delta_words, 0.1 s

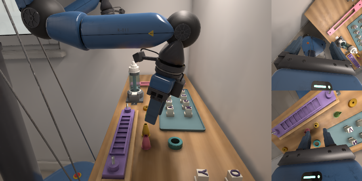R 40 236 419, -25 96 12, 42 0 91, 43. L -108 94 940, 19 98 0, 52 -10 -85, 94. Base. Camera 312, -2 37 93, 100 5 0

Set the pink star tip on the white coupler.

R down 3 near 10 tipaway 3 ccw 3 tipleft 8 L left 1 B500500500
